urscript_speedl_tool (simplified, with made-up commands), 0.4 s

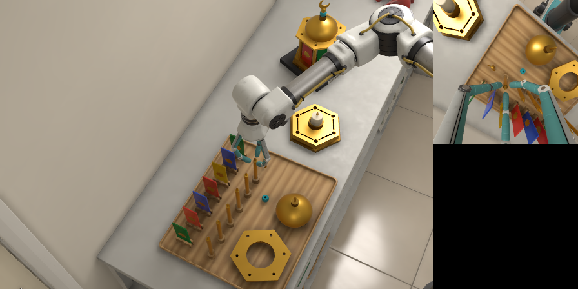R 7 1287 800, 0 100 -1, -41 0 -91, 20, tips 0 -16 199, 14 8 200, -14 8 200. Base. Camera 2274, -7 83 55, 100 8 0

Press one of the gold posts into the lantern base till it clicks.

speedl(in_tool([0.001, -0.003, 0.001, 0.00, 0.00, 0.00]), a=5)
rq_move(243)
set_thumb([0.000, 0.013, 0.000])
set_index([-0.013, -0.009, 0.001])
set_middle([0.013, -0.006, 0.001])
set_base([0.000, 0.000, 0.000])
